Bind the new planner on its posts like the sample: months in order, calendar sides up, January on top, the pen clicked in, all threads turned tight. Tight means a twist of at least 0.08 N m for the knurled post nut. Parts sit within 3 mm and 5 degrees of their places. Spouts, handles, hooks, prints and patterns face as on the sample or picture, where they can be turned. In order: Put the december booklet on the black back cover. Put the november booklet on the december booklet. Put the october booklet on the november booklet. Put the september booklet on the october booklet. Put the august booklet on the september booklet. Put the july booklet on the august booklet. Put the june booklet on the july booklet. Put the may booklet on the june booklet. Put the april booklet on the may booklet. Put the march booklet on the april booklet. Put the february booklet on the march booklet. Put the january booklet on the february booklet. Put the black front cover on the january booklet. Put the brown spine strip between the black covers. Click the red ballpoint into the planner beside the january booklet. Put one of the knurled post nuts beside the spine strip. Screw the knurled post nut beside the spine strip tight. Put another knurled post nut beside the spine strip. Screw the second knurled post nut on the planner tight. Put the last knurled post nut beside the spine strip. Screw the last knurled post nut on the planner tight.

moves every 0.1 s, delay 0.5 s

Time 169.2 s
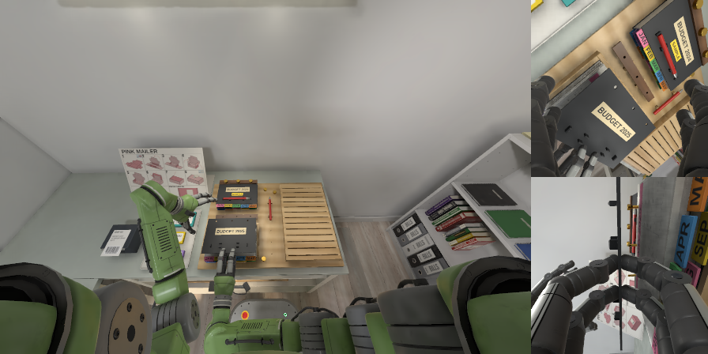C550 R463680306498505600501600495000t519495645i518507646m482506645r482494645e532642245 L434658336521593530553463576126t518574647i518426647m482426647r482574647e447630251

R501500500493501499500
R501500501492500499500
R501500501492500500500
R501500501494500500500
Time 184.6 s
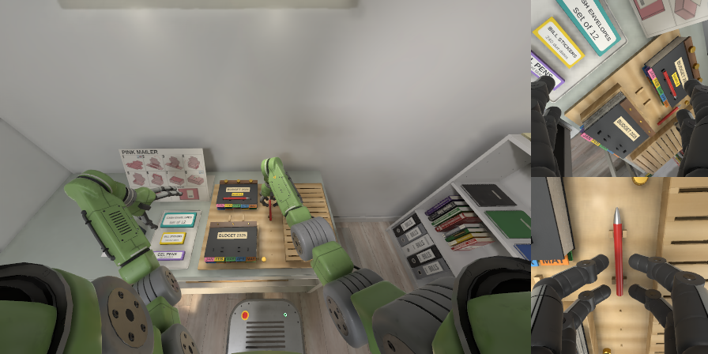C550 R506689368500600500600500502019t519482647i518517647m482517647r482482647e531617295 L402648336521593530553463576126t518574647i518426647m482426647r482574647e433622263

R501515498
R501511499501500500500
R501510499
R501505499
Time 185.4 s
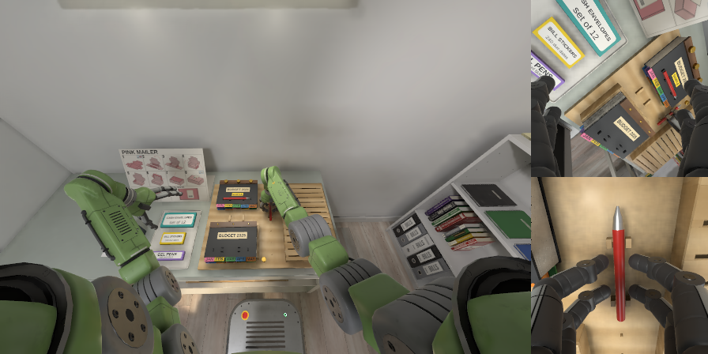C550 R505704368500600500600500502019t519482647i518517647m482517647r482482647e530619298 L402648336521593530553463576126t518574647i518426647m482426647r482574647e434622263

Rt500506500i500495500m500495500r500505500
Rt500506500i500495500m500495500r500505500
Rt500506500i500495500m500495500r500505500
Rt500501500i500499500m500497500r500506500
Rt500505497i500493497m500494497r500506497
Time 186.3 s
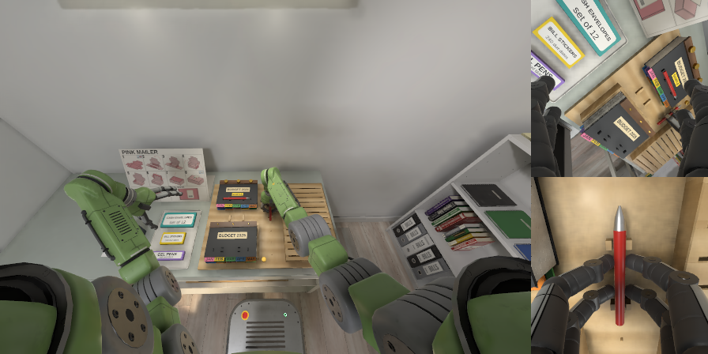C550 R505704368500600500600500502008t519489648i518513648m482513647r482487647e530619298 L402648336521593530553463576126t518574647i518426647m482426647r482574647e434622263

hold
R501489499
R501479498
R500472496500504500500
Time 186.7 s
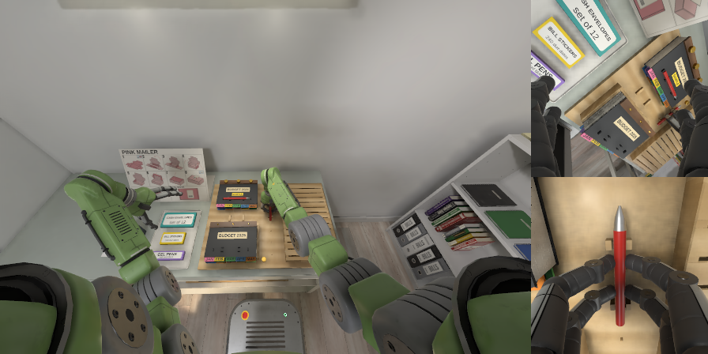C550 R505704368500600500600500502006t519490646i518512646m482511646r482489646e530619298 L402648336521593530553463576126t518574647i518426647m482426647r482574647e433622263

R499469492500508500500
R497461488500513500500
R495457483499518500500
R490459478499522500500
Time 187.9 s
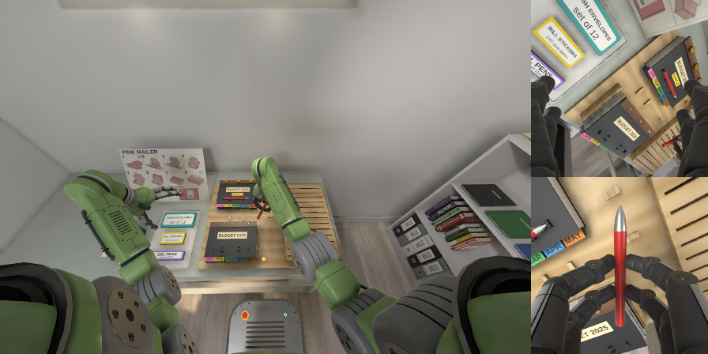C550 R495676352500600500586500450006t519490646i518512646m482511646r482489646e530620282 L402648336521593530553463576126t518574647i518426647m482426647r482574647e433622263

R472502464499525501500
R472501464499525501500
R472501464500525500500
R474501466500524500500
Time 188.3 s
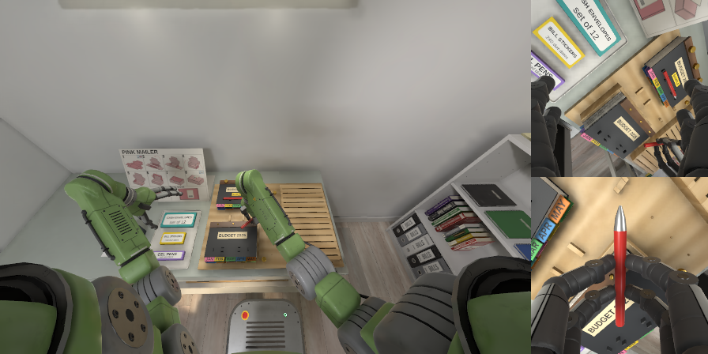C550 R483676337501600500561500421006t519490646i518512646m482511646r482489646e527624274 L402648336521593530553463576126t518574647i518426647m482426647r482574647e434622263

R477502470499522501500
R482504476499518501500
R488508483500512500500
R494512491500506500500
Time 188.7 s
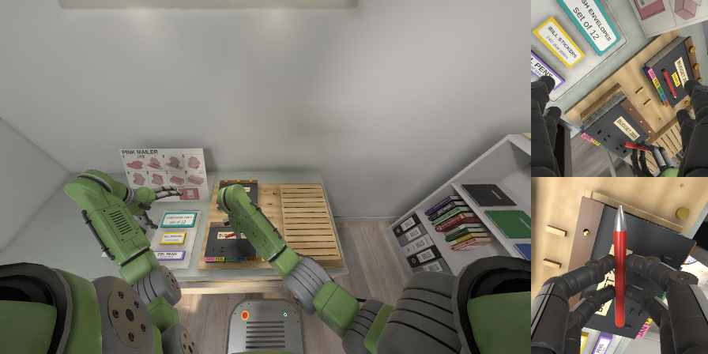C550 R471677322501600500529500404006t519490646i518512646m482511646r482489646e525627268 L402648337521593530553463576126t518574647i518426647m482426647r482574647e434622263

R499515496
R501510499
hold
R501499499500500501500
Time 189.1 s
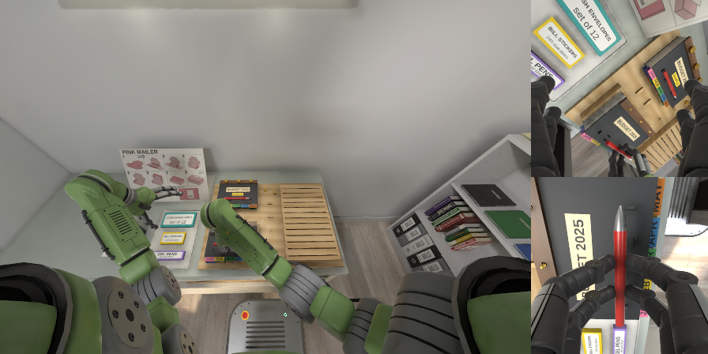C550 R463679312501600500505500400006t519490646i518512646m482511646r482489646e523629266 L402648337521593530553463576126t518574647i518426647m482426647r482574647e434622263

hold
hold
R502502499501499500500t500519490i500471484m500473485r500526486
R502505499501498500500t500529482i500459471m500460472r500538473
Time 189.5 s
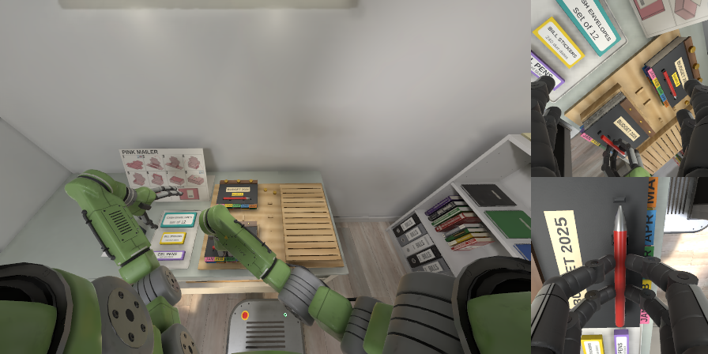C550 R462684311501600500501500400006t519490646i518512646m482511646r482489646e523631265 L402648337521593530553463576126t518574647i518426647m482426647r482574647e434622263

R502506499501498500500t500532479i500455465m500456467r500543468
R502506499t500532478i500455465
R502505499501499501500
R502504499m500457467
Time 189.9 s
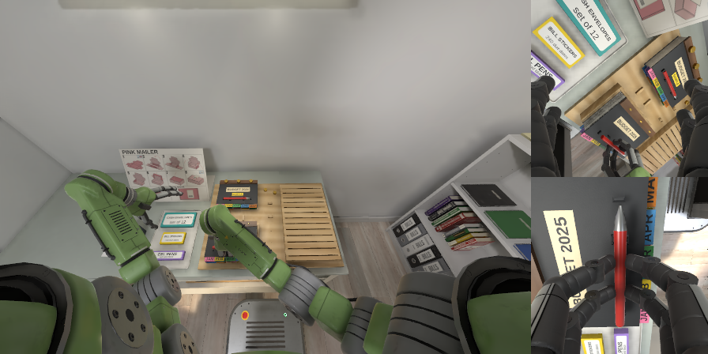C550 R462684311500600500502500400006t519490646i518512646m482511646r482489646e523631264 L402648337521593530553463576126t518574647i518426647m482426647r482574647e434622263

R501503499
R501502499t500525485i500463476m500465477r500534478
R501502499t500509496i500486494m500486494r500513494
Rt500499500i500500501m500500501r500500501
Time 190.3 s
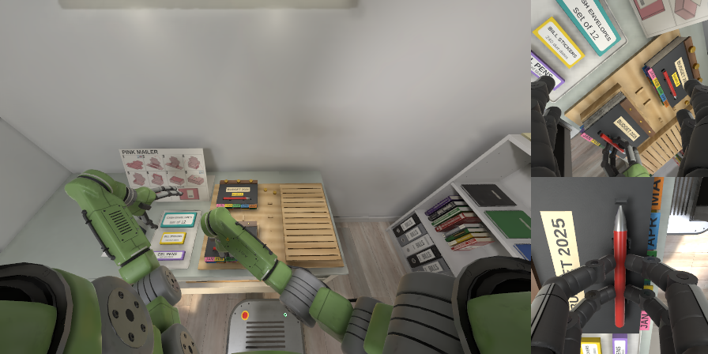C550 R463687311500600501504501400004t519491646i518511646m482510646r482490646e524632264 L402648337521593530553463576126t518574647i518426647m482426647r482574647e434622263

Rt500499500i500501500m500501500r500499500
R502502499t500499500i500502500m500502500r500499500
Rt500499499i500502500m500502499r500499499
Rt500497499i500503500m500503499r500498499
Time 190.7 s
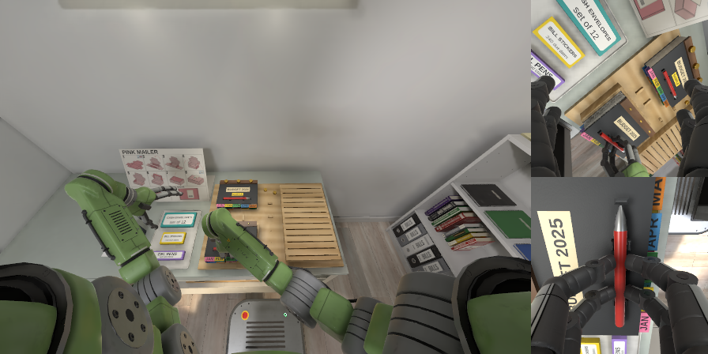C550 R462687311499600501504501400005t519491646i518512646m482511646r482489646e524632264 L402648337521593530553463576126t518574647i518426647m482426647r482574647e433622264

Rm500503500r500497500
Rt500497500i500504501
Rr500498500
R502500498t500500501i500504501r500498500
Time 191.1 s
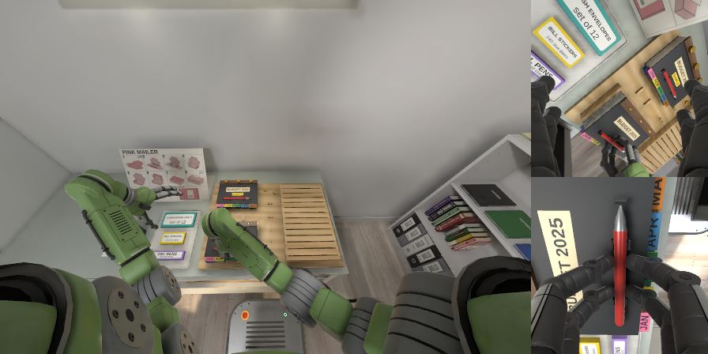C550 R462687311499600501504501400009t519488646i518514646m482513646r482487646e524632264 L402648337521593530553463576126t518574647i518426647m482426647r482574647e434622264

R501497498
R501494499t500500501i500504502m500500501r500500501
R501493499t500504501i500502501m500497501r500503501
R501493499
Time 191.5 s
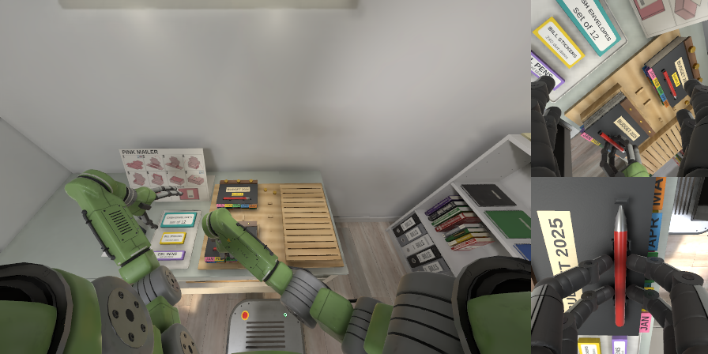C550 R462687311499600501504501400013t519485645i518514645m482515645r482486646e524632264 L402648337521593530553463576126t518574647i518426647m482426647r482574647e434622263

Rt500505500m500495500r500504500
Rt500501500i500498500m500499500r500501500
R501501499t500513494i500480492m500482492r500518492
R501503499t500501500i500497500m500498500r500502500
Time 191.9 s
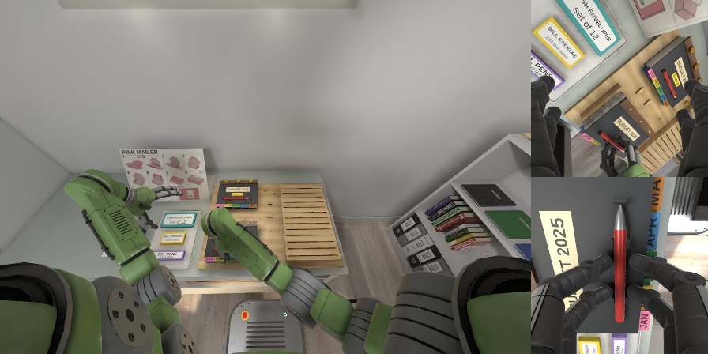C550 R463686311499600501504501400017t519486647i518519647m482515646r482485646e524632263 L402648337521593530553463576126t518574647i518426647m482426647r482574647e434622263

R501505499i500497501r500501501
R501505499i500501502m500504502r500495502
R502506499t500501499i500498499m500498499r500502499
R502507499t500505498i500494497m500495498r500506497
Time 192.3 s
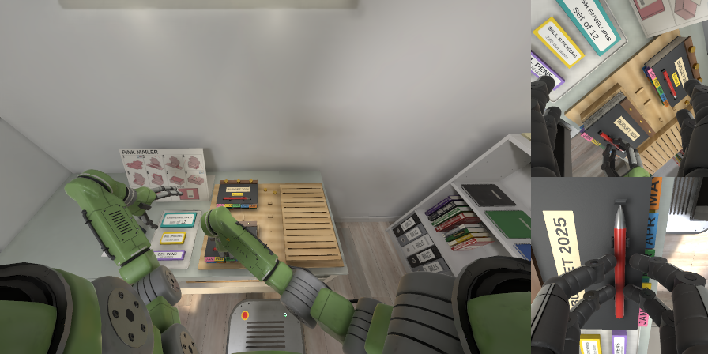C550 R463685311499600501504501400007t519492646i518515646m482509646r482490646e524632264 L402648337521593530553463576126t518574647i518426647m482426647r482574647e434622263

R502508499
R502509499499500499500
hold
Rm500494498
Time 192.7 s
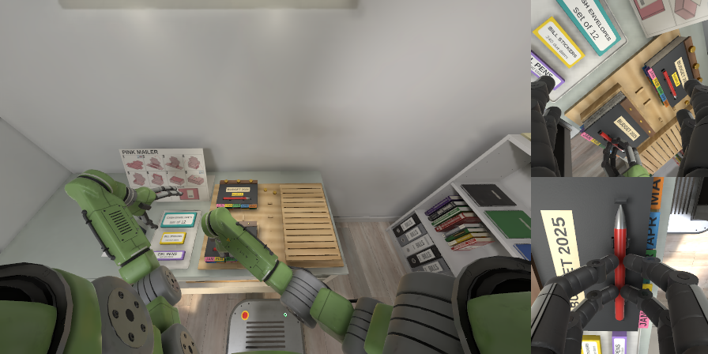C550 R462686311499600502504502400004t519492646i518512646m482508645r482491646e524632264 L402648337521593530553463576126t518574647i518426647m482426647r482574647e433622264

hold
hold
R503501499
R503494498t500503499i500496499m500495499r500504499
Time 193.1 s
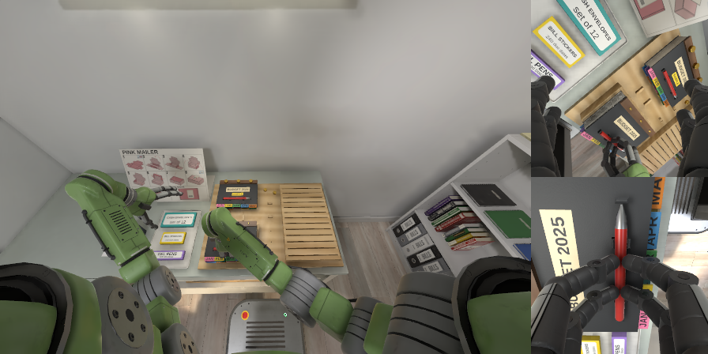C550 R462687312499600501505501400001t519493645i518511645m482508645r482492645e523632264 L402648337521593531553463576126t518574647i518426647m482426647r482574647e433622264

R502484499t500501500i500499500m500498500r500501500
R502477499499498500500t500498500i500502501m500501500r500499500
R507479498500486500500t500491501i500508501m500509501r500492501
R513486496500472500500t500485501i500514501m500515501r500486501
R518494496500461499500t500487501i500512501m500512501
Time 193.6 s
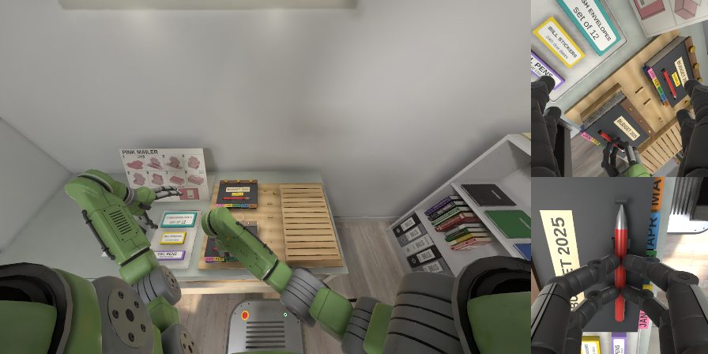C550 R462686311499600501504501400001t519493646i518510645m482509645r482492645e524632264 L402648337521593530553463576126t518574647i518426647m482426647r482574647e433622264

R520499497500456499500i500507501m500508501r500491501 L501499499
R521501497500454500500t500497500
R520501496500454500500
R520501496500453500500
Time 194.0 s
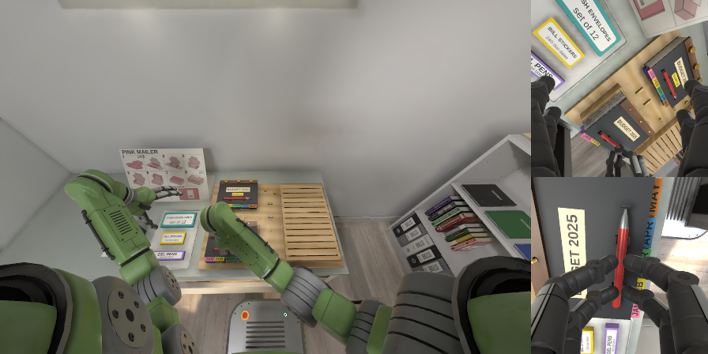C550 R465678310499600500524500403012t519487646i518515646m482514646r482487645e525629263 L402648337521593530553463576126t518574647i518426647m482426647r482574647e434622263

R520501496500453500500
R521501496500453500500
R521501496501454500500
R520501496501454500500
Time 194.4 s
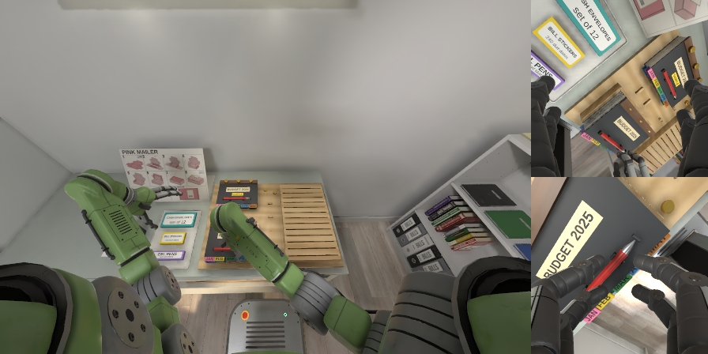C550 R473678309500600500578500437028t519479646i518522647m482521646r482479646e531628260 L402648337521593530553463576126t518574647i518426647m482426647r482574647e433621263

R520501496500453499500
R521501497500453499500
R520501496500454500500
R520501496500455500500
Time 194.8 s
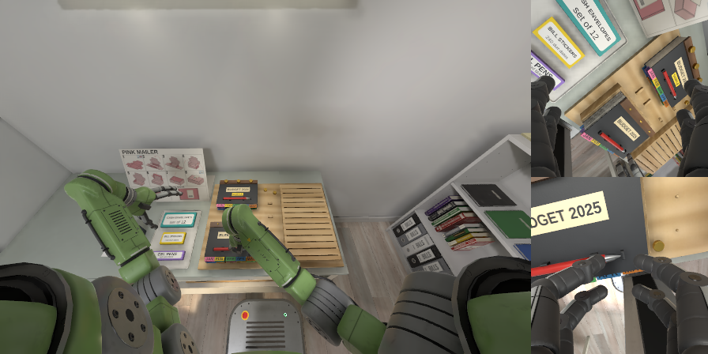C550 R481678308499600500600501500028t519479646i518522647m482521646r482478646e537627256 L402648337521593530553463576126t518574647i518426647m482426647r482574647e433622263

R519503496500458500500
R519511497500467500500
R517520497500478500500
R515527497501490499500
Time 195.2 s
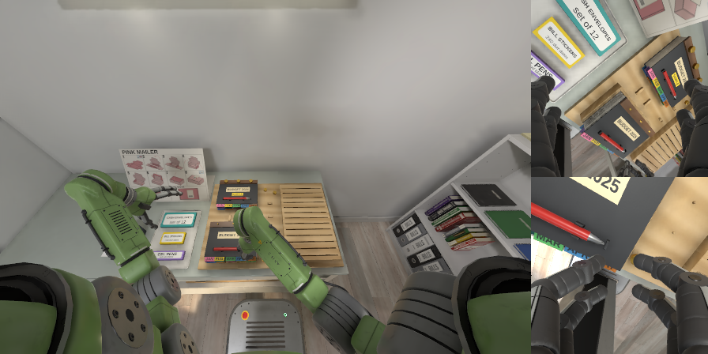C550 R490679307500600500578500563028t519479646i518522647m482521646r482478646e543624251 L402648337521593530553463576126t518574647i518426647m482426647r482574647e433621263

R513529497501497500500
R510525497
R508518498500500500500
R505510498
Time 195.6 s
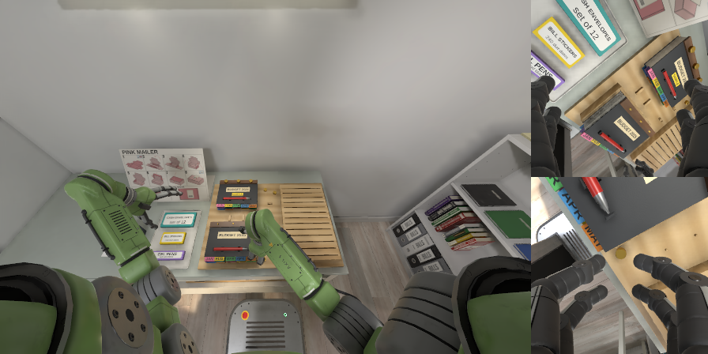C550 R497683306500600500539501592028t519479646i518522647m482521646r482478646e547624247 L402648337521593530553463576126t518574647i518426647m482426647r482574647e433622264

hold
hold
hold
R500507498
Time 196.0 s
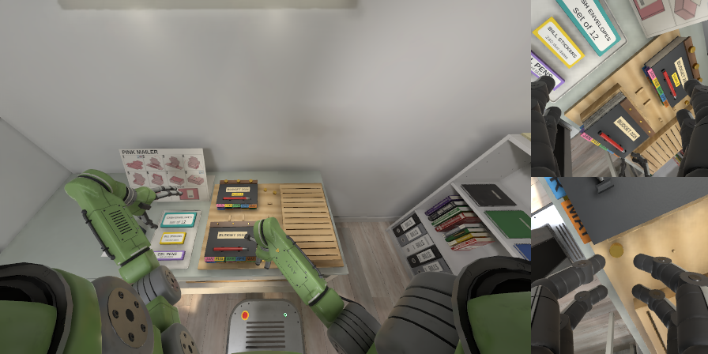C550 R501693305500600500537500593028t519479646i518522647m482521646r482478646e549627245 L402648337521593530553463576126t518574647i518426647m482426647r482574647e433622264

R499514497
R500516496
R500514497
R500512498
R500510499
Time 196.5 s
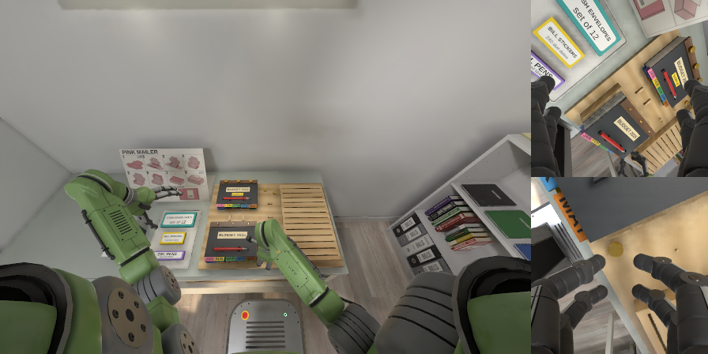C550 R502695305500600500537500593028t519479646i518522647m482521646r482478646e549627244 L402648337521593530553463576126t518574647i518426647m482426647r482574647e433622264

R501509499
R501508498
R501505499
hold
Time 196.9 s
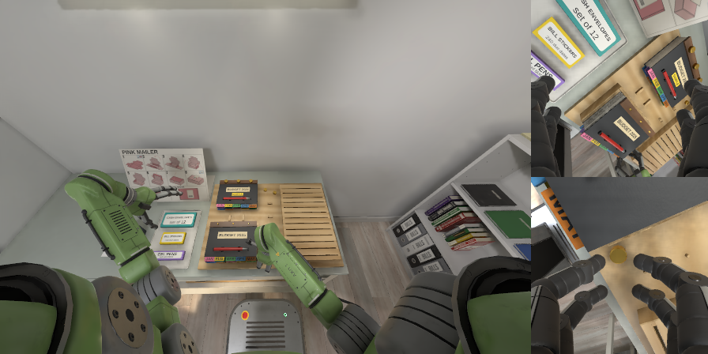C550 R501702304500600500537500593028t519479646i518522647m482521646r482478646e549629244 L402648337521593530553463576126t518574647i518426647m482426647r482574647e433622264

Rm500501500
Rt500502500i500498500m500498500r500502500
Rt500505500i500495500m500496500r500504500
hold
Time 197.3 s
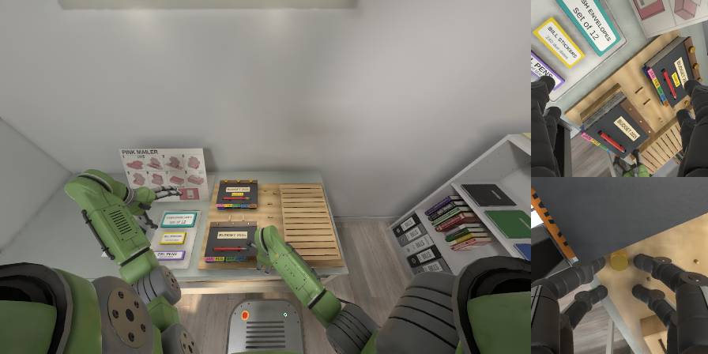C550 R501705304500600500537500593027t519479646i518522647m482521646r482478646e549630245 L402648337521593530553463576126t518574647i518426647m482426647r482574647e433622264

Rt500505500i500495500m500496500r500504500
Rt500504500i500495500m500496500r500504500
Rm500496500r500504500
Rt500502499i500497499m500498499r500502499
Rt500505498i500492497m500494498r500506498
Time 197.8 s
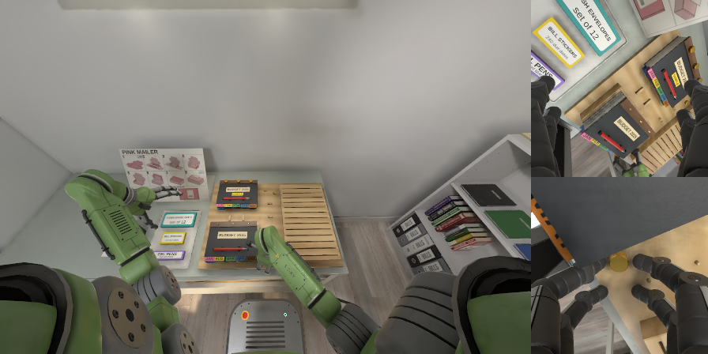C550 R501705304500600500537500593022t519482646i518520646m482519646r482480646e549630245 L402648337521593530553463576126t518574647i518426647m482426647r482574647e433622264

Rt500508497i500487495m500490496r500510496
Rt500509496i500486495m500490496r500510496
Rt500510496i500486495m500492497r500508497
Rt500508497i500489496m500498499r500502499
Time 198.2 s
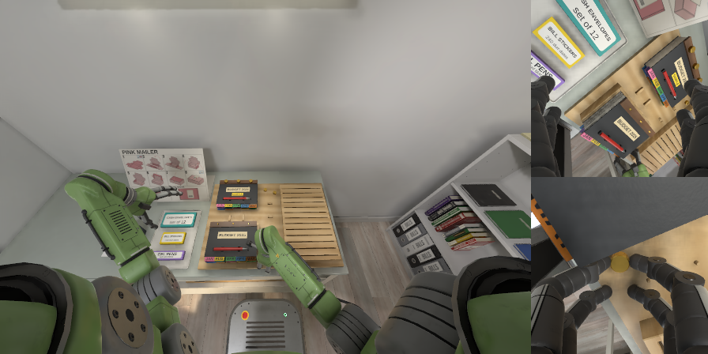C550 R501705304500600500537500593017t519484647i518517647m482515646r482485646e549630245 L402648337521593530553463576126t518574647i518426647m482426647r482574647e433622264

Rt500505499i500493498m500502501r500498501
Rt500504499i500494499m500504502r500496502
hold
R501498499t500506498i500492497m500500501r500500501
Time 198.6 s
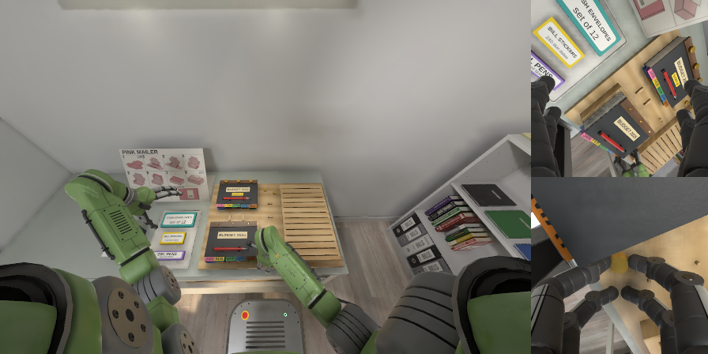C550 R501706304500600500537500593014t519485646i518516646m482507643r482493643e549630245 L402648337521593530553463576126t518574647i518426647m482426647r482574647e433622264

R501490499t500507498i500490497m500497499r500503499
R500479499t500506498i500492497m500498499r500502499
R500467499t500504498i500494498m500501500r500499500
R501459499m500503501r500497501
R501455499m500502501r500498501
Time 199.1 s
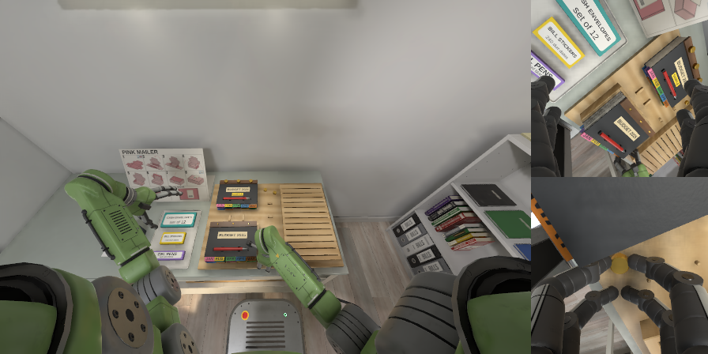C550 R501705304500600500537500593015t519485646i518516647m482510645r482490644e549630245 L402648337521593530553463576126t518574647i518426647m482426647r482574647e433622264

R498456501t500506498i500492497m500499500r500501500
R486464509t500507497i500490496m500496498r500504498
R473475517499499499500t500508497i500488496m500495498r500505498
R462486525500498500500t500509497i500487496m500495498r500505498
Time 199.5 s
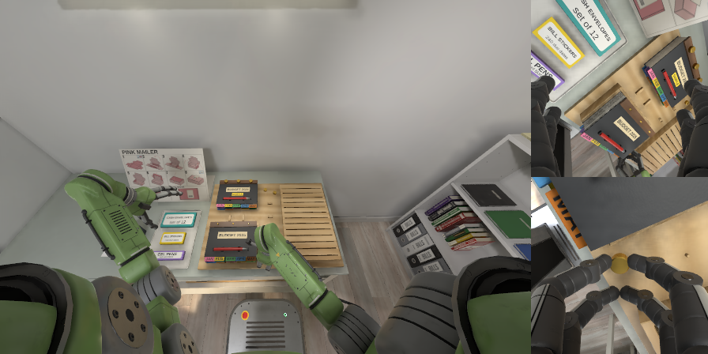C550 R501698304500600500537500593014t519485647i518516647m482508644r482492644e550628244 L402648337521593530553463576126t518574647i518426647m482426647r482574647e433622263

R456495529500497500500t500508497i500489496m500498499r500502499
R454499530500497500500t500507498i500490497m500499500r500501500
R453499530500497501500t499508497i500489495m500498499r500502499
R453499530501497501500i500488495m500497499r500503499
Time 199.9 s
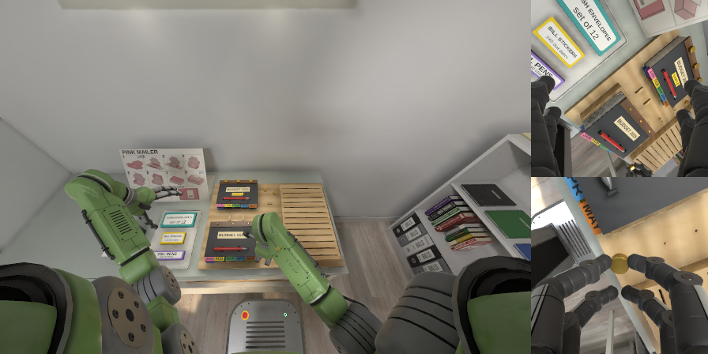C550 R497679307500600500537500593014t519485646i518515646m482508644r482492644e545622250 L402648337521593531553463576126t518574647i518426647m482426647r482574647e433622264

R454500529501497501500t500509496
R457500528501497501500t500509497
R462500525i500489496
R470501519501498501500
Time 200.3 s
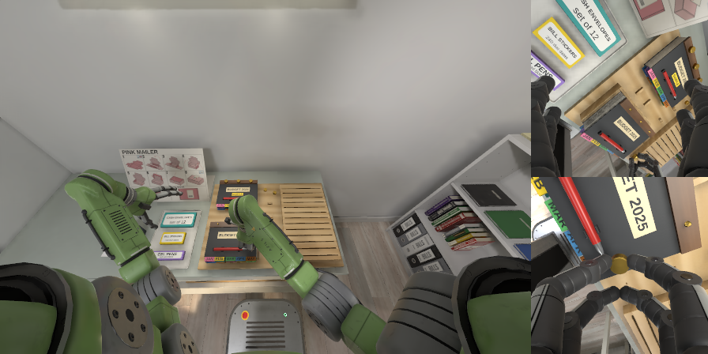C550 R479677318501600499533500594014t519486646i518515647m482507644r482493643e529620265 L402648337521593530553463576126t518574647i518426647m482426647r482574647e433622263

R479504513
R490510507t500507497i500490496m500499499r500501499
R498513502t500506498i500491497m500500499r500499500
R501509499i500492497m500501500
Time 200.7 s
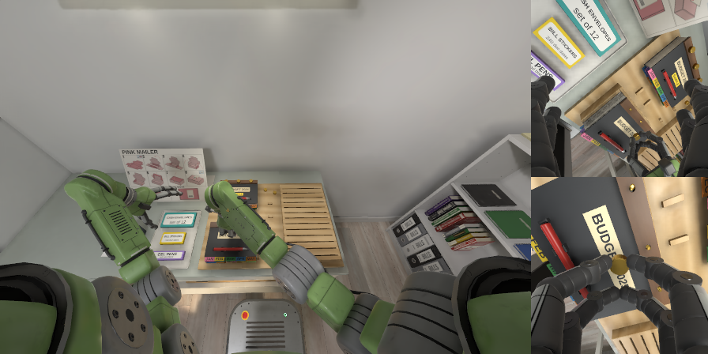C550 R460677331501600499529500596013t518486646i518515646m482506643r482493643e513614279 L402648337521593531553463576126t518574647i518426647m482426647r482574647e434622263

Rt500504498i500495498m500503501r500497501
R501500499500500501500i500496499m500504502r500496502
hold
Rt500504499m500502501r500498501
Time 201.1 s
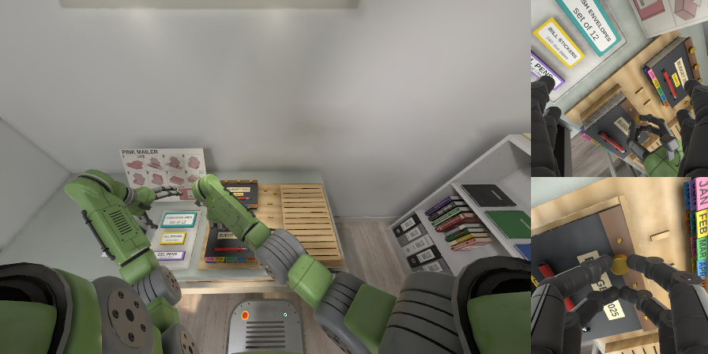C550 R452680336501600500528500596013t518486647i518515646m482507643r482493643e508612283 L402648336521593530553463576126t518574647i518426647m482426647r482574647e434622263

Ri499493498m500499500r500501500
R501499499500499500500m500499500
R499499500501497500500
R496500501501495500500i499494498r500499500
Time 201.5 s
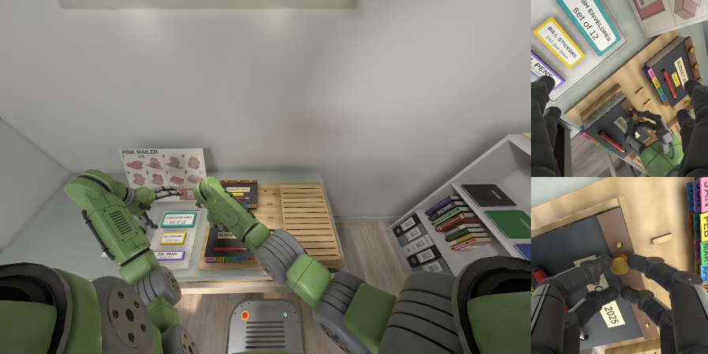C550 R452682336500600500528500596014t518486646i518516647m482510644r482490645e508612283 L402648336521593530553463576126t518574647i518426647m482426647r482574647e434622263

R494500501500494500500i499495498m500501500
R493499502500493501500i499495498
R494500501500493501500i499495498
R496501501i499495498
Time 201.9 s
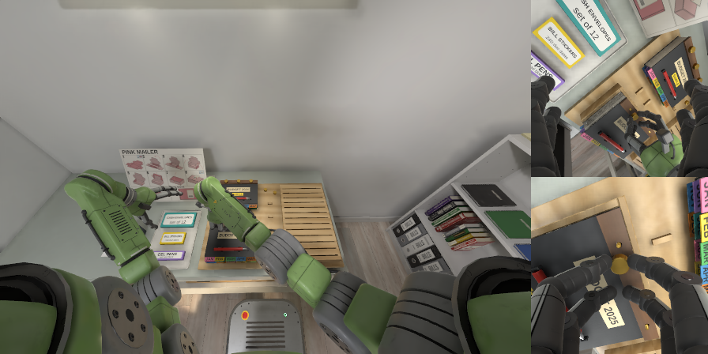C550 R452682336500600500527500596014t518485647i518516647m482510645r482490645e508612283 L402648336521593530553463576126t518574647i518426647m482426647r482574647e434622263

R499502500500498500500
R501503499
R501503499
R501503499
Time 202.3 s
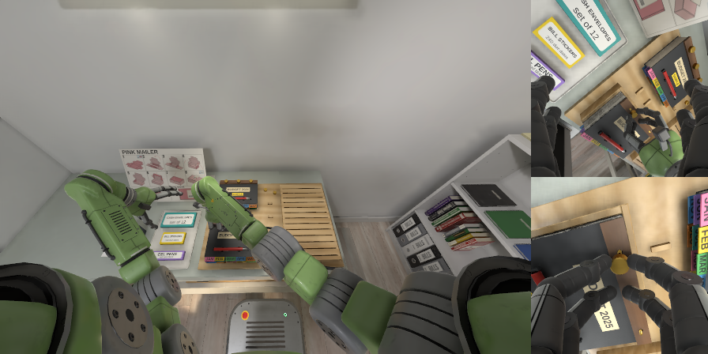C550 R450682337500600500519500598014t518485647i518516647m482510645r482489645e506611284 L402648336521593530553463576126t518574647i518426647m482426647r482574647e434622263

R501503499
Ri499495498
Ri499494498m500499500r500501500
Ri499495499
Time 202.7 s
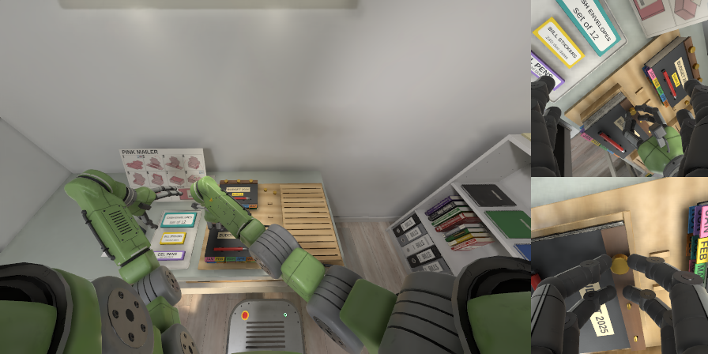C550 R448683337500600500515500599014t518486647i518516647m482511645r482489645e505610285 L402648336521593530553463576126t518574647i518426647m482426647r482574647e434622263

Ri499495499
R502500498500503500500i498495498m500501500
R501500497500517500500i498495498r500499500
R500500495500533500500i498495498
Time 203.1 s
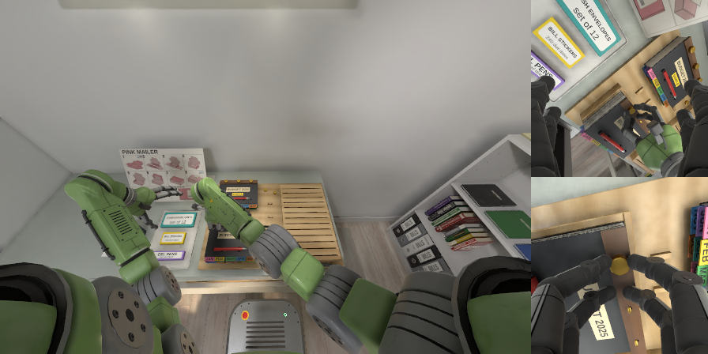C550 R448684337500600500515500599014t518486647i518515646m482510645r482489645e505611285 L402648337521593530553463576126t518574647i518426647m482426647r482574647e434622263

R498500493500546500500i498494498m500499500r500500499
R497500493500554500500t500506498i498493498m500497499r500502499
R496499493500558500500t500506497i498490496m500495498r500504498
R495499494500559500500t500507497i498488496m500495498r500505498
R494499496500560500500i498487495m500495498r500505498
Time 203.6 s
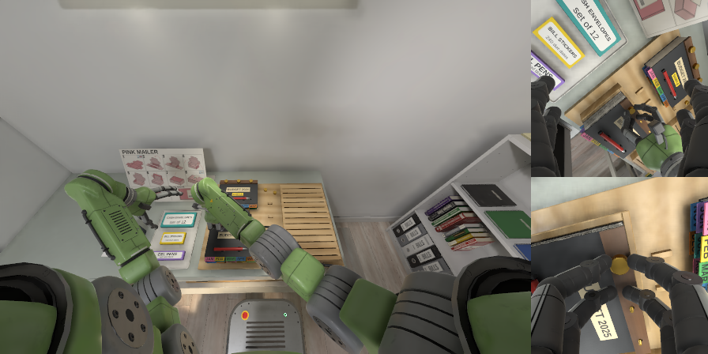C550 R448684337500600500531500595014t518485647i518516646m482511645r482489645e505612285 L402648337521593530553463576126t518574647i518426647m482426647r482574647e434622263

R493499497500559500500t500508497i498487496r500504499
R493499499500559501500i498487495
R493499500500559501500i498487496
R494499502500559501500i498488495
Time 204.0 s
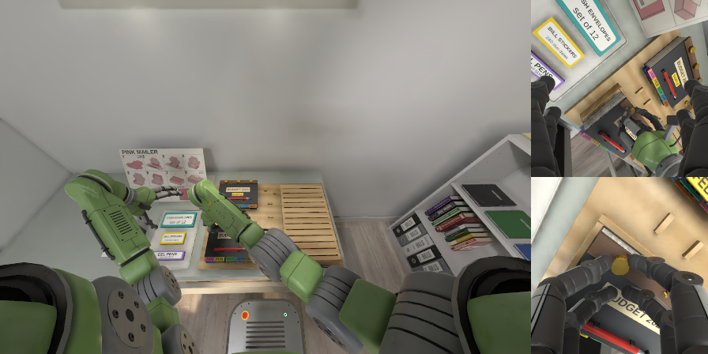C550 R446685335500600500589500547013t518486646i518516646m482508644r482491644e504614284 L402648336521593530553463576126t518574647i518426647m482426647r482574647e434621263

R494499503500559500500t500507497i498488496m500498499r500502499
R495499504500559500500t500506497i498489496m500499499r500501499
R496499505500559501500i498490497
R498498506500559501500i498489496
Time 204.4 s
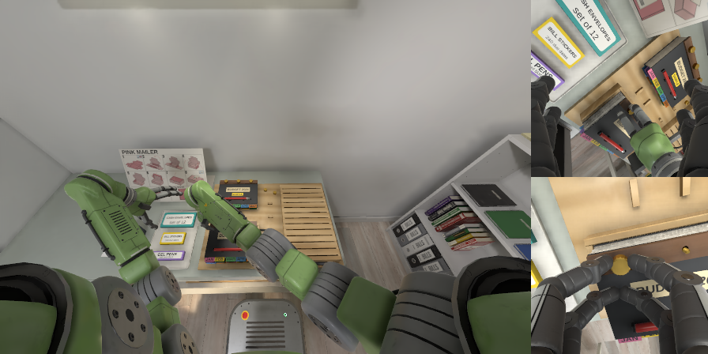C550 R443685335500600500593500463013t518487646i518516646m482506643r482493643e502614284 L402648336521593530553463576126t518574647i518426647m482426647r482574647e434621263

R500498506500559501500t500508497i498487495m500497499r500503499
R501499507500559501500t500509497i498487495m500496499r500504499
R502498507500559501500i498487495
R504498506500559501500i498488496
